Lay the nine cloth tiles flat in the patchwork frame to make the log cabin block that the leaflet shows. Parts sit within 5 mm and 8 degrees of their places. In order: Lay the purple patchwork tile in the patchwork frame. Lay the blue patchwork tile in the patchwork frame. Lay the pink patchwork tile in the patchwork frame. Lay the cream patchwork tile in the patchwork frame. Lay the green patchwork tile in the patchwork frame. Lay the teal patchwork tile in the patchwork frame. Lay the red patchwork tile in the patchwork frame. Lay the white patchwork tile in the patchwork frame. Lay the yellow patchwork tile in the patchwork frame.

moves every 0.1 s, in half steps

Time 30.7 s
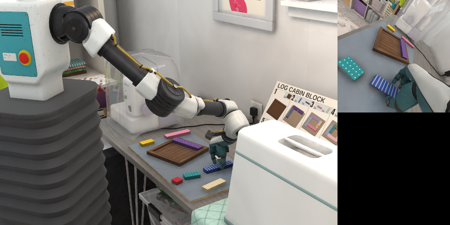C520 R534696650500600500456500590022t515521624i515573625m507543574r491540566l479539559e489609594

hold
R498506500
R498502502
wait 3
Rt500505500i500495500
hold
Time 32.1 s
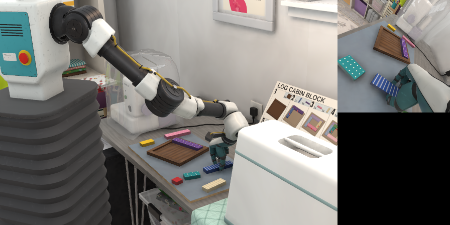C520 R534697650500600500456500590014t515526624i515566625m507544573r490540565l479539559e488609595

R500498500
R500488500m500500497r500500497l501500497
R498476502i501490497m500500497r500500497l500500497
R488460510m500500497
R475450523500496500500m500500497r500500497l500500498
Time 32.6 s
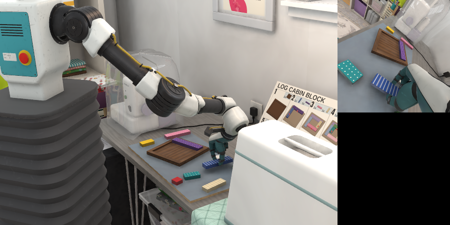C520 R533691651500600500455500590013t515526624i516566625m507544568r491540560l479539554e489607591

R452456543500490500500m500500497l500501498
R430472559500486500500m500500497r500501497
R412488575500484500500
R399496587500480502500m500501497l500501498
R393498596500478500500r499501499
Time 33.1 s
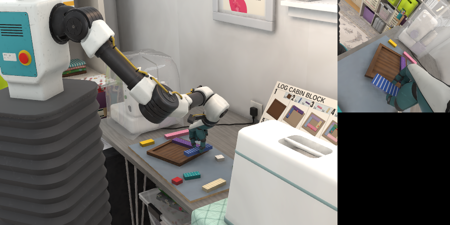C520 R514686668500600500443500582014t515526624i515566625m507544564r491541557l479540552e484612590

R394500594500478500500
R392502593500478500500
R394502592500480500500r500502499l500501500
R404508584500482500500
R419512571500484500500
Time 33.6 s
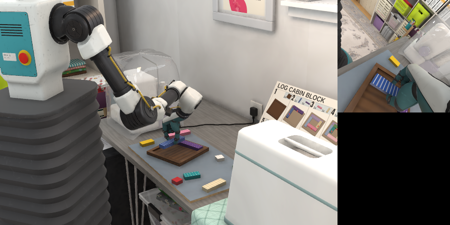C520 R489687690500600500430500572014t515526624i515566625m507545563r490543556l478542551e466626608

R440516552500488500500
R460514534500492500500
R480508516
R492504507
hold
hold
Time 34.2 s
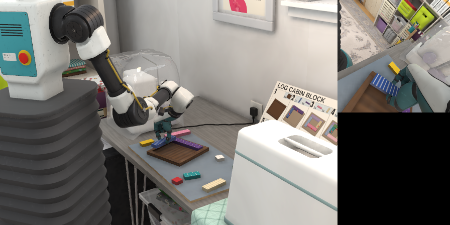C520 R482689696500600500427500568014t515526624i515566625m507545563r490543556l478542551e459629617

hold
R501502496 B500501501
R506502489 B502502503
R513502478500502500500 B504505506
R519502471500504500500 B506507510
R523502462500506500500 B507509512
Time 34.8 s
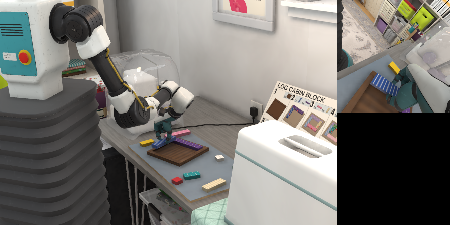C520 R482689696500600500426500568014t515526624i515566625m507545563r490543556l478542551e460628617

R527500457500506500500 B508510514
R530502452500506500500 B509512515
R534506455500506500500 B509512516
R533506461500506500500 B508510514
R527504462500506500500 B507508512
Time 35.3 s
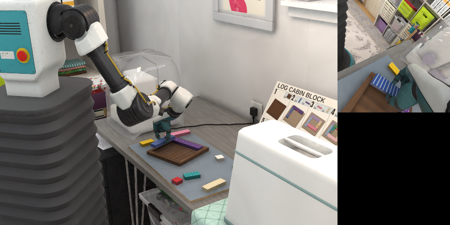C520 R481689697500600500426500567014t515526624i515566625m507545563r490543556l478542551e464625615

R518500468 B505506509
R511500478500502500500 B503504506
hold
R501502496
hold
